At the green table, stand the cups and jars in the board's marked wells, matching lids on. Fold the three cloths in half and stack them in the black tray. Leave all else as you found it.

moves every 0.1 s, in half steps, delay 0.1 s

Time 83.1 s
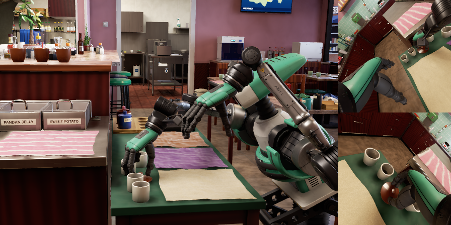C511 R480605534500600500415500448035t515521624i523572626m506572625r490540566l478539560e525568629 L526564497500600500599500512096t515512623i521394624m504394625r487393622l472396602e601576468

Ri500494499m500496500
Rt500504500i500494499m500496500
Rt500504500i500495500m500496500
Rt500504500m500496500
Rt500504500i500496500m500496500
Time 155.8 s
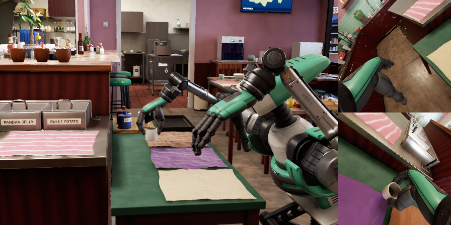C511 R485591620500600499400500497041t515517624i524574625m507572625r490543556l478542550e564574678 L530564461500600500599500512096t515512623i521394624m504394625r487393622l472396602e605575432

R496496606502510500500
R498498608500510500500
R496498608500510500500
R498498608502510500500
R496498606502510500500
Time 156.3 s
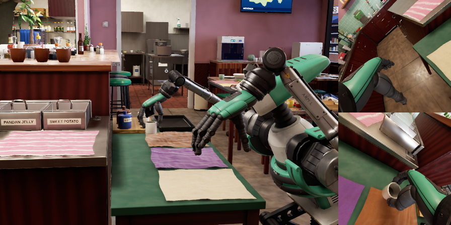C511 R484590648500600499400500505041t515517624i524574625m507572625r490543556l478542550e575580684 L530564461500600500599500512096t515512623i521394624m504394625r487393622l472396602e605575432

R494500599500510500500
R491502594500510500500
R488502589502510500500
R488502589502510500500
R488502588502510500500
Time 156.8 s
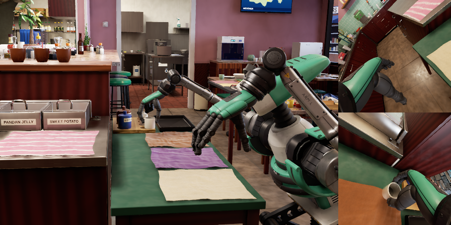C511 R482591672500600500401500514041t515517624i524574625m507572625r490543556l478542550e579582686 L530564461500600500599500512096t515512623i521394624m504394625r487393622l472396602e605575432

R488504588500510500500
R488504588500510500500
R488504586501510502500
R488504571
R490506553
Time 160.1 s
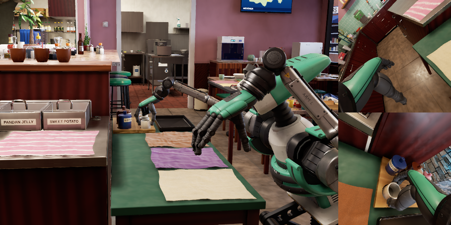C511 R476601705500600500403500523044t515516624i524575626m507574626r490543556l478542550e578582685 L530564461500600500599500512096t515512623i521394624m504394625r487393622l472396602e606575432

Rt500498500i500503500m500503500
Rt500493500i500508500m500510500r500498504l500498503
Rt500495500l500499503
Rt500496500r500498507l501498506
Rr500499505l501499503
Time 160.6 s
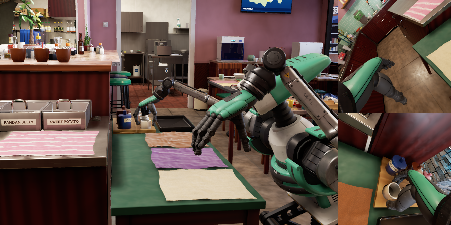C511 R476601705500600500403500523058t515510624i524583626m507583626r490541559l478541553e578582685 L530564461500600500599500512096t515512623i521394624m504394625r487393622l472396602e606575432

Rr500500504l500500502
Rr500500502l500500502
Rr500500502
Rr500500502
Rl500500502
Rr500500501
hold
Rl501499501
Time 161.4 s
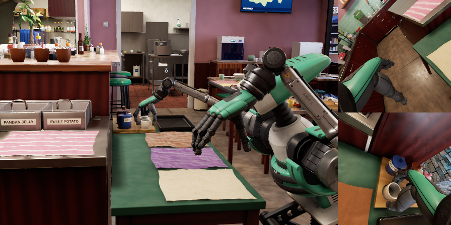C511 R476601705500600500403500523060t515509624i524584626m507584626r490541566l478540559e578582685 L530564461500600500599500512096t515512623i521394624m504394625r487393622l472396602e606575432

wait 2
R502486500
R502474500
R502464499
R502466500
R502466500
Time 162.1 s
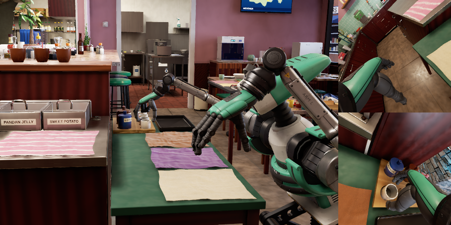C511 R476596705500600500403500523060t515509624i524584626m507584626r490540566l479539560e576581685 L530564461500600500599500512096t515512623i521394624m504394625r487393622l472396602e606575432

R505468495500498500500
R519472470500494500500
R536478443500488500500
R548478427500484500500
R550480425500482500500
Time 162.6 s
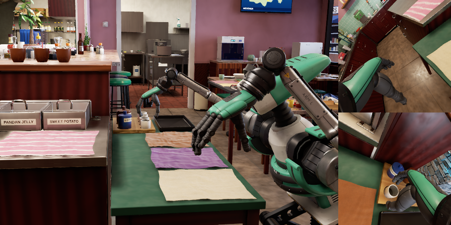C511 R481589698499600500402499518060t515509624i524584626m507585626r490540566l479539560e578581685 L530564461500600500599500512096t515512623i521394624m504394625r487393622l472396602e606575432

R548482425500482498500
R543484428499484498500
R530488451498490500500
hold
hold
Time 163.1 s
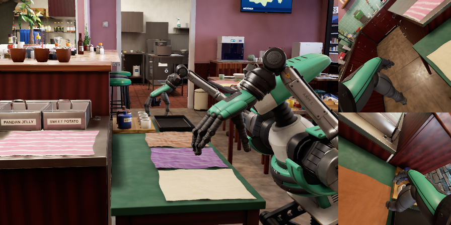C511 R491585682499600500400499506060t515509624i524584626m507585626r490540566l479539560e586583687 L530564461500600500599500512096t515512623i521394624m504394625r487393622l472396602e606575432

hold
hold
hold
Li501500500r500508501l500502501
R500500500 Li502500500m501500500r500538496l502520507
Lm502500500r502563471l505552498
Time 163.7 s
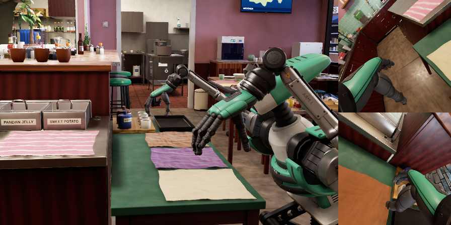C511 R491585682500600500400500506060t515509624i524584626m507585626r490540566l479539560e586583687 L530564461500600500599500512096t515512623i522394624m504394625r488398622l472397603e606575432

Li502500500r502555450l507563471
Lr502529451l505543452
Lr501506471l503516462
Ll500500483
Lr501499497l501500497
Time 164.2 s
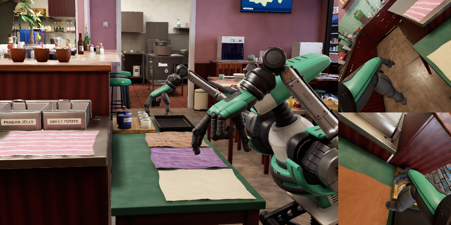C511 R491585682500600500400500506060t515509624i524584626m507585626r490540566l479539560e586583687 L530564461500600500599500512096t515512623i524395624m506394625r490460568l479462564e606575432

Ll501500498 B497499500
Ll501500498 B488498500
Lr500500499 B475495500
R508496502500500500500 B462492500
B450489500
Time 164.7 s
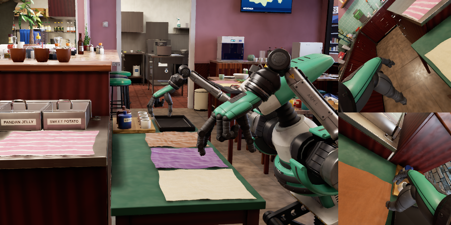C511 R496586684500600500400500506060t515509624i524584626m507585626r490540566l479539560e590583688 L535565463501600500599499512096t515512623i524395624m506394625r491460566l479462561e610575434

Ll500499499 B442487499
B436486499
R502498500 B434486499
B434486500
B438487500
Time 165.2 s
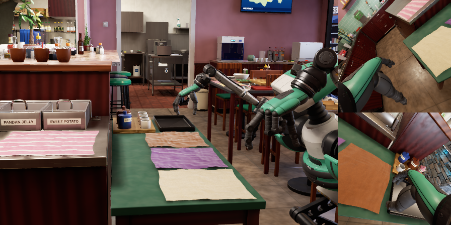C511 R527586695500600500400500506060t515509624i524584626m507585626r490540566l479539560e619583698 L566564474500600500599500511096t515512623i524395624m506394625r490460566l479461560e638575444

B444488500
B453490499
B465493499
B478496500
hold
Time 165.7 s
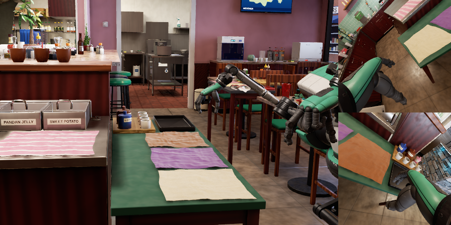C511 R551585703500600500400500506060t515509624i524584626m507585626r490540566l479539560e645583707 L590564482500600500599500511096t515512623i524395624m506394625r490460566l479461560e664575452

hold
hold
hold
hold
hold
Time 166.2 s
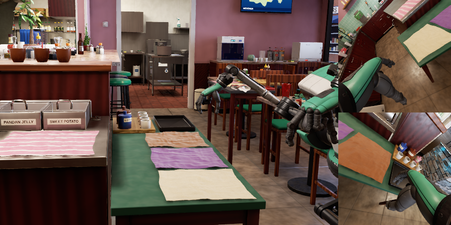C511 R551586703500600500400500506060t515509624i524584626m507585626r490540566l479539560e647583707 L590564482500600500599500511096t515512623i524395624m506394625r490460566l479461560e666575453

hold
hold
hold
hold
R493500459500498500500t500504500i500497500m500496500 L483504504t500497501i500506501m500503500
R484502416498496500500t500505500i500496500m500495500 L465510510t500491501i500512501m500509500
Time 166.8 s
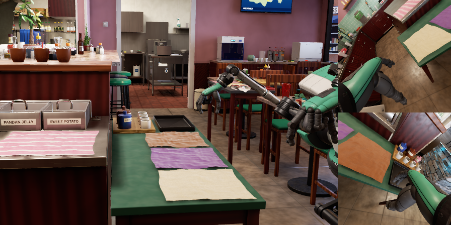C511 R552585703500600500400500506060t515509624i524584626m507585626r490540566l479539560e647583707 L590564482500600500599500511096t515512623i524395624m506394625r490460566l479461560e666575453

R480502393498494500500t500505500i500495500m500495500 L454516512502500500500t500488501i500514501m500512500
R480502393498494500500t500501500i499500500m500499500 L454516512t500489500i500512500m500512500
R481500395498494501500t500505500i499498500m500497500l500500499 L456514512t500489500i500511500m500512500
R481502395t500501500i500498500m500498500l500501500 L456512514501500502500t500487500i500511500m500512500
R481502395498496501500t500503500l500501500 L454514512t500486500i500510500m500512500
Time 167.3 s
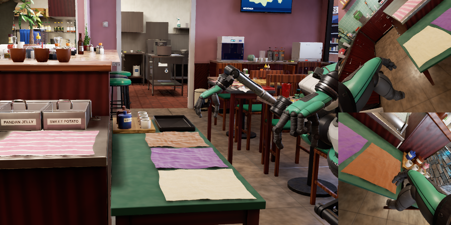C511 R547586679500600499400500502051t515514624i523580626m507580626r490540566l479539560e640581706 L580567485500600501599500511072t515498624i524413626m506409625r490460566l479461560e660574454

R481502395498494500500t500508499i500494499m500495499r500500498l500500498 L454514512i500505500m500505500
R481502395498494500500t500501500i500499500m500500499r499500500l500499500e447484480 L454514512t500496500i500503500m500505500
R481502397498494500500t500499500i500501500m500501500r500500501 L456512512501500502500t500501500m500501500
R481500395498494501500l500500501 L456512512t500494499i500505499m500505499r500500499l500500499
R481504395498494501500 L456516512t500499500i500501500m501502500r499500500
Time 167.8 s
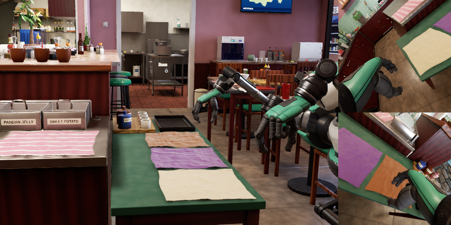C511 R542586653500600498400500498043t515518624i524576626m507577625r490540566l479539559e627578701 L568571488499600502599500511049t515485624i524422626m506420625r490460566l479461560e653572455

R481502395498496501500e441484462 L454516512502500500500t500494500i500502500m500503500
R481502397498496500500 L456514512t500502500i500498500m500500501r500500501
R481500397498494500500 L456512512501498502500e475490513
R481502395498494501500 L456512512t500503500i500498500m500499500
R483502397498496501500 L456512512501500502500
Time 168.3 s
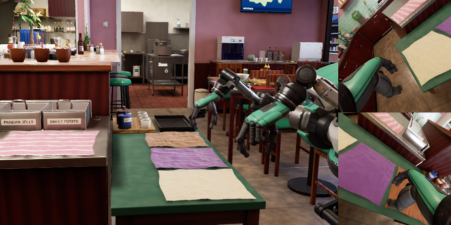C511 R537587626500600497400499493046t515516624i524578626m507578625r490540566l479539559e611575690 L557575491499600504599501512045t515483624i524423625m506423626r490460566l479461559e646571458

R483502396498496501500e448482439 L456514512
R481502395498494501500 L456514512501500502500l500500501
R481502395498494501500 L456514512
R480510399 L459524517
R480516401 L463536520
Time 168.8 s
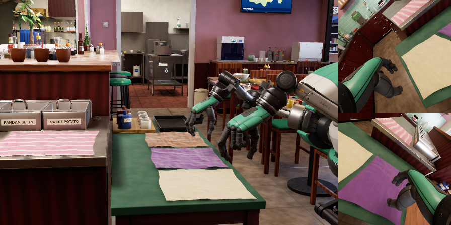C511 R532588599499600495401498488046t515516624i524578626m507578625r490540566l479539559e598571674 L545579494498600505599502512047t515485624i524422625m506422625r490460566l479461560e639570461

R480520401e465492422 L466540523
R480518401e469492419 L466540523
R480518401e474494416 L466540525
R480518401e479496413 L466540525
R482520401 L466540523
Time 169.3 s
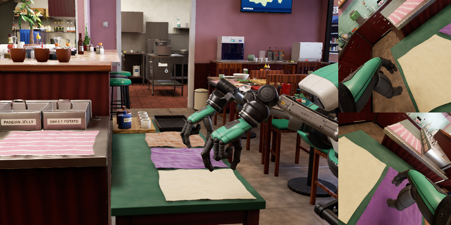C511 R527592574499600495401498488046t515516624i524578626m507578625r490540566l479539559e589570654 L536589500498600505599502512047t515485624i524422625m506422625r490460566l479461560e632572464

R482518410 L468538521
R489512440 L480524514
L492508506
R500498500
hold
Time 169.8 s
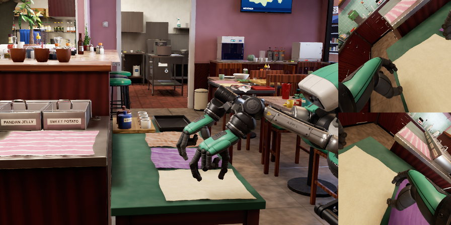C511 R524596556499600495401498488046t515516624i524578626m507578625r490540566l479539559e587570636 L530596504498600505599502512047t515485624i524422625m506422625r490460566l479461560e628574467

hold
hold
R501510502 L502512500
R501518502 L501524502
R500526500 L501534502
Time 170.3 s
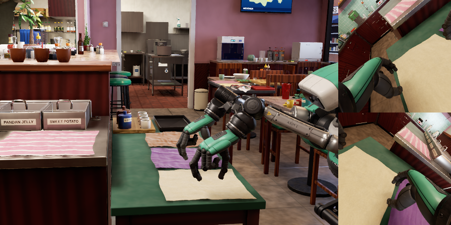C511 R524597556498600495401498488046t515516624i524578626m507578625r490540566l479539559e587570637 L530597504497600505599502512047t515485624i524422625m506422625r490460566l479461560e628575467

R500526498 L500532502
R502526500 L502532500e505508495
R502524500 L502528500e505506495
R502518500 L501522502e505502497
R502516500 L500518500
